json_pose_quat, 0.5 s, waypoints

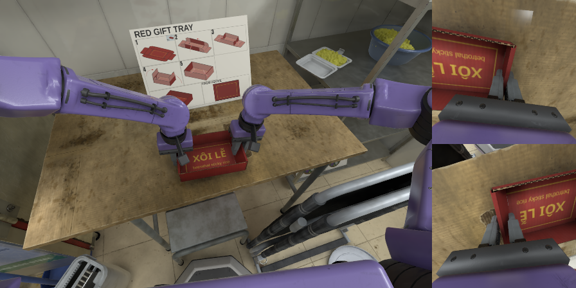R 487 -124 27, -2 15 -99, -9 98 15, 22. L 468 78 26, -1 7 -100, -9 99 7, 11. Base. Head -6 54. Camera 122 -8 574, 58 -6 -81, -11 -99 0
{"right": {"position": [0.487, -0.124, 0.027], "rotation": [0.004, 0.047, -0.996, -0.076], "gripper": 0.022}, "left": {"position": [0.468, 0.078, 0.026], "rotation": [0.002, 0.047, -0.998, -0.035], "gripper": 0.011}, "base": [0.000, 0.000, 0.000], "head": [-0.108, 0.943]}

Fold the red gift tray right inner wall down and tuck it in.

{"right": {"position": [0.488, -0.130, 0.024], "rotation": [-0.001, 0.047, -0.999, 0.006], "gripper": 0.000}, "left": {"position": [0.468, 0.078, 0.025], "rotation": [0.002, 0.047, -0.998, -0.039], "gripper": 0.000}, "head": [-0.110, 0.942]}
